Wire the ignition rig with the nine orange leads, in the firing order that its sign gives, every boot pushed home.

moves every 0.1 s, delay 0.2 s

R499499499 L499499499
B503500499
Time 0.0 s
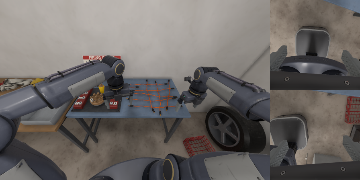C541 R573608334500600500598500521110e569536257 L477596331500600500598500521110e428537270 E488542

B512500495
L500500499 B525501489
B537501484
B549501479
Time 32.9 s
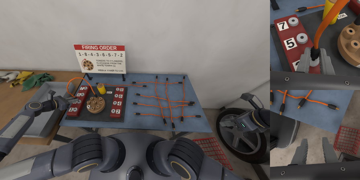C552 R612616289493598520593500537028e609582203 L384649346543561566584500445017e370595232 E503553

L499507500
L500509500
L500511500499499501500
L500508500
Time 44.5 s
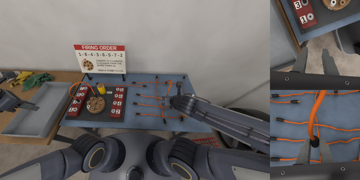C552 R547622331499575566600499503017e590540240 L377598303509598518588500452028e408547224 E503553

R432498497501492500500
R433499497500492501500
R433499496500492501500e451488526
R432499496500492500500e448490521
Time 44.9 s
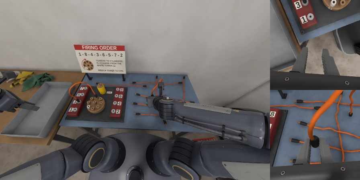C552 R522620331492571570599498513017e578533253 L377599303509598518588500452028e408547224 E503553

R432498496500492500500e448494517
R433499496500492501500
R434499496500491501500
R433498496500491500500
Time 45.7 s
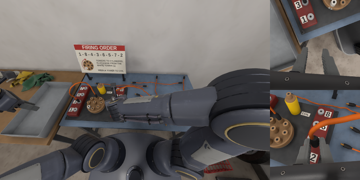C552 R465620328476571566593499536017e537530268 L377599303509598518588500452028e409547224 E503553

R456513511501495501500
R467521519
R477527525500498500500
R484531530
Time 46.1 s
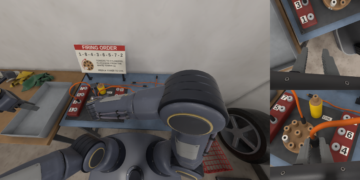C552 R442623330470571563590499544017e520535274 L377599303509598518588500452028e409547224 E503553

R488531529
R491526525
R494519518
R497512513
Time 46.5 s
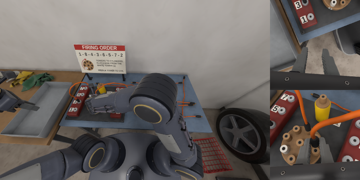C552 R433635341469572563589499546017e508544281 L377599303509598518588500452028e409547224 E503553

R498506507
hold
hold
hold
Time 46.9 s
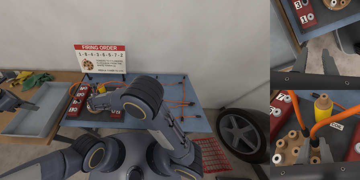C552 R431641347469571563589499546017e503549285 L377599303510598518588500452028e409547224 E503553

hold
hold
R502499500
hold
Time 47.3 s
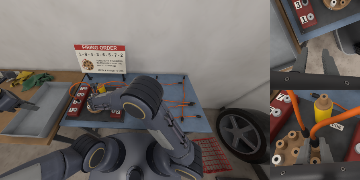C552 R430641347469571563589499546017e503549285 L377599303510598518588500452028e409547224 E503553

hold
hold
R500502500501501501500
R500505500
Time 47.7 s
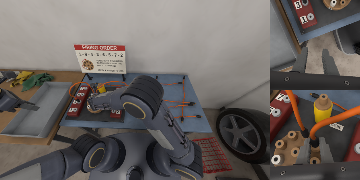C552 R431641347469571563589499546017e503549285 L377599303510598518588500452028e409547224 E503553

R500507500
R500507500
R501510499
R501510499499500500500
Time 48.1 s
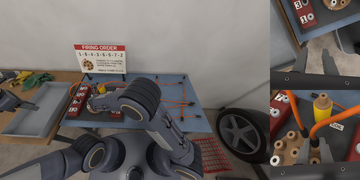C552 R431643347469571564589499545017e502550284 L377599303510598518588500452028e409547224 E503553

R501508499
hold
hold
hold
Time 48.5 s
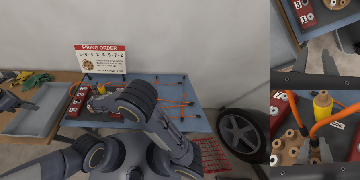C552 R430646348469570564589499545017e500551284 L377599303510598518588500452028e409547224 E503553

R501508500
R501513500498500499500
R501517500
R501519500497499498500
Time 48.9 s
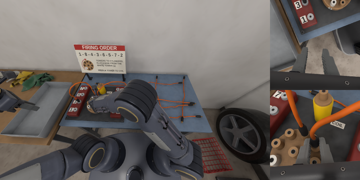C552 R430646348469571564589499545017e499551284 L377599303510598518588500452028e409547224 E503553

R501519500
R501516500
R501508499498500500500
R501502499500500500500
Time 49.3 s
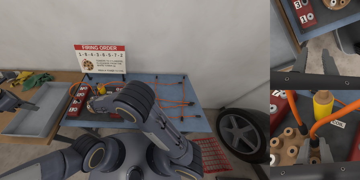C552 R430648348469571563589499545017e498552284 L377599303510598518588500452028e408547224 E503553

R501498499
R501496499501500500500
R501496499501500501500
hold
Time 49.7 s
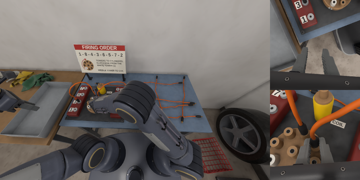C552 R430648347469571563589499545017e499552283 L377599303510598518588500452028e409547224 E503553

hold
R501497499500500500512
R501498499
R501499499
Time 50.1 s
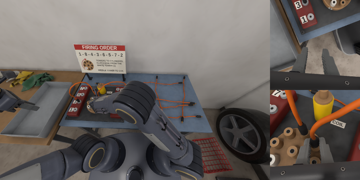C552 R431648347469571564589499545017e499552283 L377599303510598518588500452028e409547223 E503553

hold
R501499499
hold
hold
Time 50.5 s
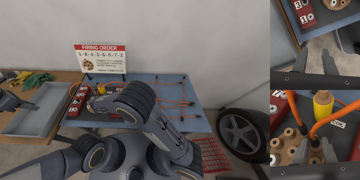C552 R430647347469571563589499545029e499552283 L377599303510598518588500452028e409547224 E503553

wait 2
R503496497
R504491493
R507483487
R509478482
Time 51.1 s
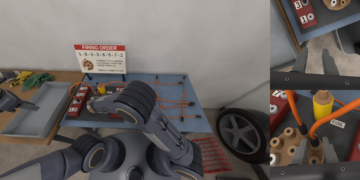C552 R431647347469571564589499545029e499551283 L377599303510598518588500452028e409547224 E503553

R511471479
R513467476
R514466475
R515466476499499499500
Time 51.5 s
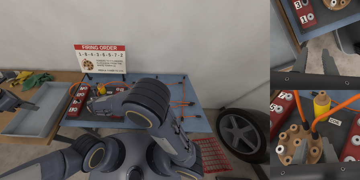C552 R434637340469570564589499545029e505545279 L377599303510598518588500452028e409547224 E503553

R521470483498496495500
R528472491497493490500
R538479503495487484500
R547483513493482478500
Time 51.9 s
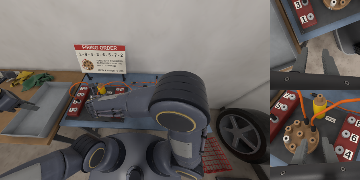C552 R442624331469573561587496548029e519536275 L377599303510598518588500452028e409547224 E503553

R553487520491478476500
R555488523489476475500
R557488525487474475500
R559487526485472475500
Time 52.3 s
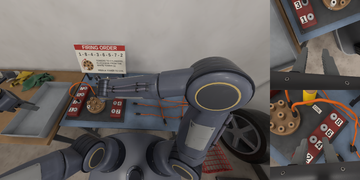C552 R460617336479586546568479570029e538534283 L377599303510598518588500452028e409547224 E503553

R560487525484470478500
R560488525483470480500
R555488523484472484500
R547489520485475487500
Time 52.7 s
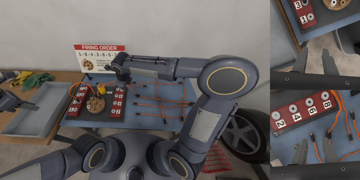C552 R484611346496598522527480594029e551537292 L377599303510598518588500452028e409547224 E503553

R534492513489482491500
R523495508492488493500
R512497504
R505499501
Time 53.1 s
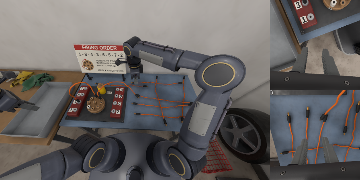C552 R501607353508600503494498600029e555541299 L377599303510598518588500452028e409547223 E503553

hold
R501500499500500500500
hold
R501500499
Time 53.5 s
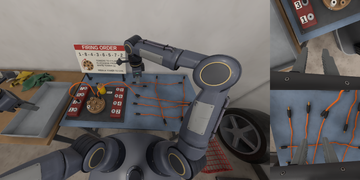C552 R503607354510599501491500600029e555542301 L377599303510598518588500452028e409547224 E503553

R501505500502503500500
R500513501503507500500
R498526504505514500500
R497537506506519499500
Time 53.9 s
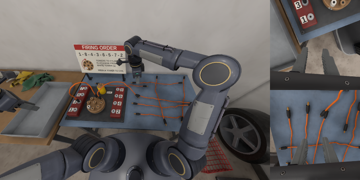C552 R503609355510599502494499600029e555542301 L377599303510598518588500452028e409547224 E503553

R497549508508525498500
R496556509510529498500e481511514
R496560510511531497500e475515517
R497559509510530496500
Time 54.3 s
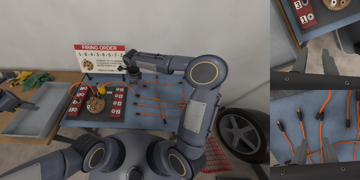C552 R501626358514599508524489597029e551544304 L377599303510598518588500452028e409547224 E503553

R499552508508525496500
R500544506506520497500
R501531504504513498500
R502520502503508499500
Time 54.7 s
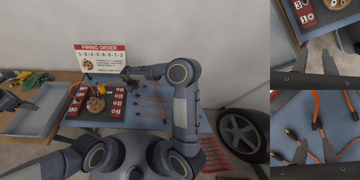C552 R500649362524596513557476578029e539551311 L377598303510598518588500452028e409547223 E503553

R502508501
R501502499
hold
R501499499
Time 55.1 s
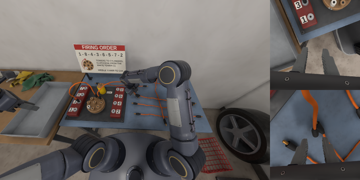C552 R500657363527595513564472571029e534555314 L377598303510598518588500452028e409547223 E503553

R501500500
R504507500
R507515500499500500500
R510523501
R510527503
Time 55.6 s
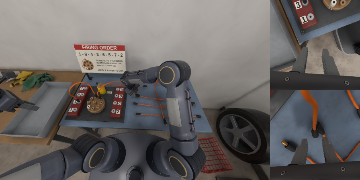C552 R501659363527596513564472571029e534555314 L377598303510598518588500452028e409547224 E503553

R506522503
R503514503
R501506501
R501502500
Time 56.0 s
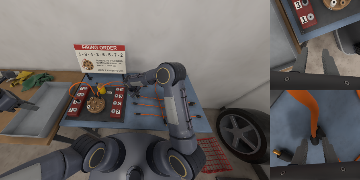C552 R504668364527596512564473572029e533560318 L377598303510598518588500452028e409547223 E503553

hold
hold
R501499499500501500472
hold
R501499499500500500500
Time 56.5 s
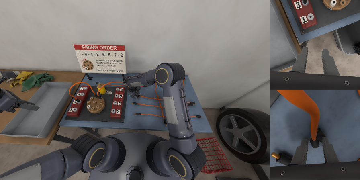C552 R504669365527596512564473572029e532561319 L377598303510598518588500452028e409547223 E503553

hold
hold
hold
hold
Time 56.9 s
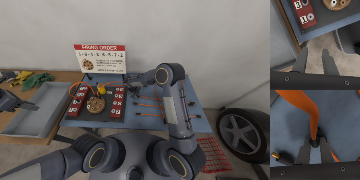C552 R504669365527596512565473571017e532561319 L377598303510598518588500452028e409547223 E503553

hold
hold
R500495499
R498489499501499502500
R494482498503497505500
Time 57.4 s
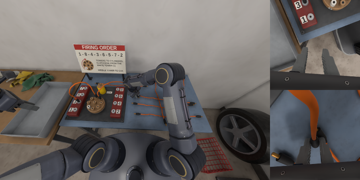C552 R504669365527596512565473571017e532561319 L377598303510598518588500452028e409547223 E503553

R490477496504495509500
R482473494506492515500
R476470493507490521500
R473470491508487524500
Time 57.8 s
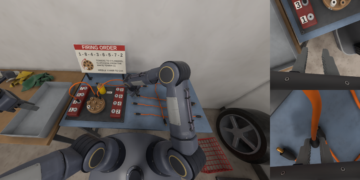C552 R502663364520597516563475573017e536556315 L377598303510598518588500452028e409547223 E503553

R471470490508485526500
R470471489507485526500
R470471489506484526500
R470473489505484525500
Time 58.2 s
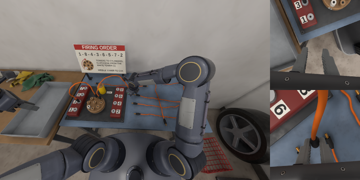C552 R490651361485595527556486581017e550548308 L377598303510598518588500452028e409547224 E503553

R470476490504485524500
R470485493503487520500
R471496497502490515500
R470510501501494510500
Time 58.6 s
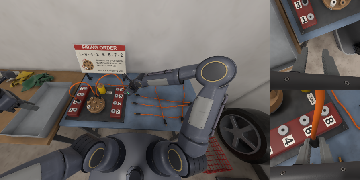C552 R477640357447581527540496591017e565550309 L377598303510598518588500452028e409547224 E503553

R471519504501497505500
R475522505
R481519505
R489512503
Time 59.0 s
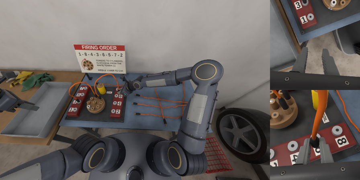C552 R465643357433571522531500595017e565560318 L377598303510598518588500452028e408547223 E503553

R494507501
R498502500500500501500
hold
hold
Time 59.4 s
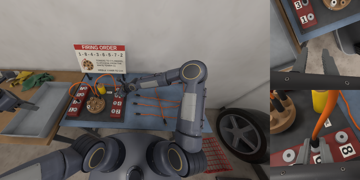C552 R459649359433571522531499595017e558563322 L377598303510598518588500452028e409547223 E503553

hold
R501502499501500500500
R501505499
R501507499
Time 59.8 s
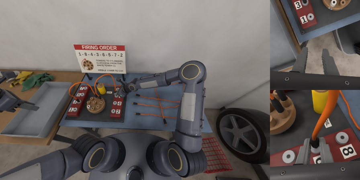C552 R459649359433571522531500595017e558564322 L377598303510598518588500452028e409547224 E503553

R501507499
R501509499
R501510499
R501508499
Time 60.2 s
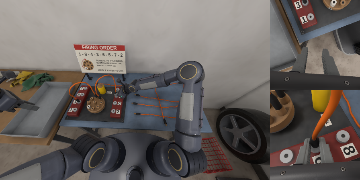C552 R459653359433570523531499595017e557564323 L377598303510598518588500452028e409547224 E503553

hold
hold
hold
R501508499499500498500
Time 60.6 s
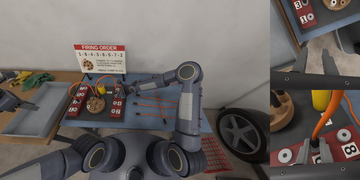C552 R459654360432570523531499595017e556565324 L377598303510598518588500452028e409547224 E503553

R501513499
R501516499499500497500
R501518499
R501519500
R501517500
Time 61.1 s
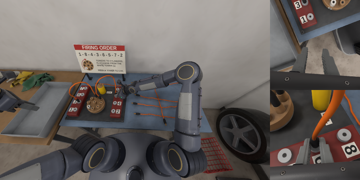C552 R458655360432570523531498595017e555566325 L377598303509598518588500452028e408547224 E503553

R501509500498500498500
R502502499499500499500
R502499499500500500500
R502497499
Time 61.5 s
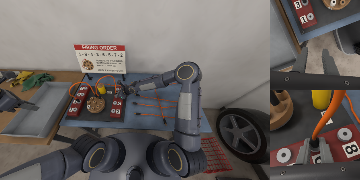C552 R459656360432570523531499595017e556566325 L377598303510598518588500452028e409547224 E503553

R501496499
hold
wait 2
R502498499500500501511
R502499499
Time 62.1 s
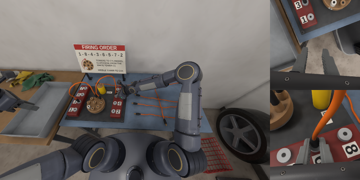C552 R459656359433570522531499595017e556566324 L377598303510598518588500452028e409547223 E503553

hold
hold
hold
hold
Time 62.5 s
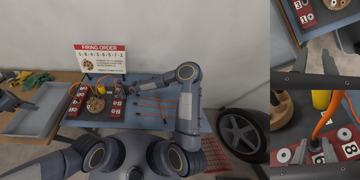C552 R459655360432570523531499595028e557566324 L377598303510598518588500452028e409547223 E503553

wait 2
R504496498
R508491497
R515482495
R520476493
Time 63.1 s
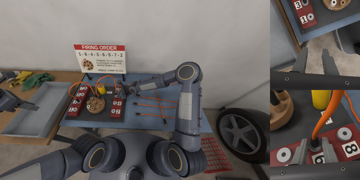C552 R459655359432570522531500595028e557566324 L377598303510598518588500452028e409547223 E503553

R525470491
R528466490
R530463489
R530464489
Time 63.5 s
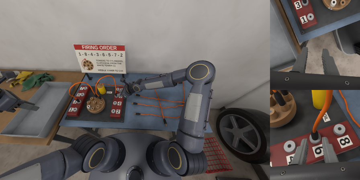C552 R467647357432570523531500595028e566561319 L377598303510598518588500452028e409547223 E503553

R530466490499500500500
R528469491498502500500
R527475494493507502500e527496478
R524485497486513505500
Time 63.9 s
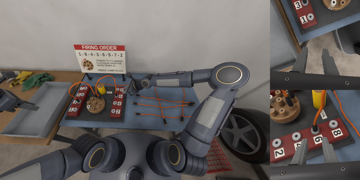C552 R479632353432570522531500595028e581556308 L377598303510598518588500452028e408547224 E503553

R521497502478522508500
R518507505472528509500
R516514507468532510500
R516517508467533510500
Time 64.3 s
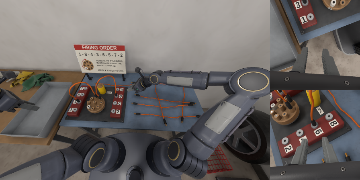C552 R489625352432570522547519586028e590555301 L377599303510598518588500452028e408547224 E503553

R516517509466534510500
R516517509465535511500
R515517508466534511500
R515518508466534510500
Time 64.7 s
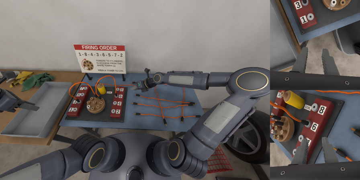C552 R495632355432570521572559537028e590555300 L377599303510598518588500452028e408547224 E503553

R516518509466535510500
R516517509466535509500
R516518509465535510500
R515517508466534510500
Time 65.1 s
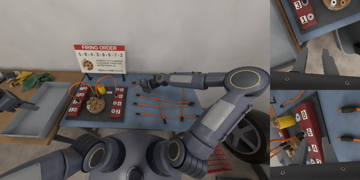C552 R501639359432570520563571469028e589556302 L377599303510598518588500452028e408547224 E503553

R516518508466535510500
R516518508466535509500
R514519508468532508500
R513521507471529508500
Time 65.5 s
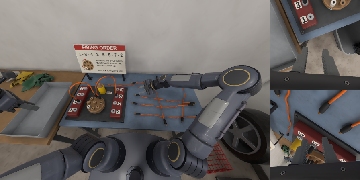C552 R508647363431570519523547415028e588557305 L377599303510598518588500452028e408547224 E503553

R510522505478523506500
R508521503485516504500
R504518501491509502500
R502513500
